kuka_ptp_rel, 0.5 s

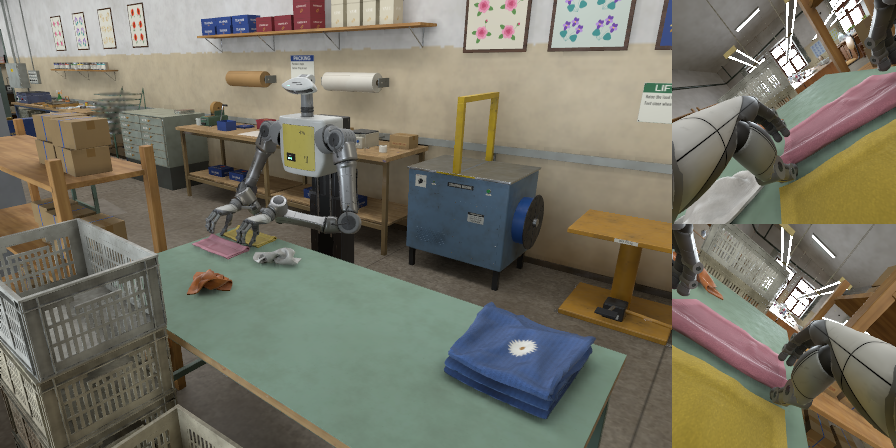R joints 8 28 -52 116 -37 -65 70, 549 -125 839, 49 0 -87, 87 0 49, 45, tips 14 20 134, 24 82 135, 6 82 135, -11 81 131. L joints 10 22 -54 113 -40 -68 69, 548 77 838, 50 0 -87, -87 0 -50, 45, tips 14 -20 134, 25 -81 135, 7 -81 135, -11 -81 131. Torso joints 749. Base. Camera 1750 1651 1600, -71 -62 -33, -65 76 -1

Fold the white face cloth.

R: PTP_REL {A1 0.68, A2 0.05, A3 0.26, A4 3.11, A5 3.56, A6 -3.59, A7 -2.92}
R: GRIP(45.5)
L: PTP_REL {A1 0.57, A2 -0.44, A3 0.43, A4 2.96, A5 3.55, A6 -3.54, A7 -3.44}
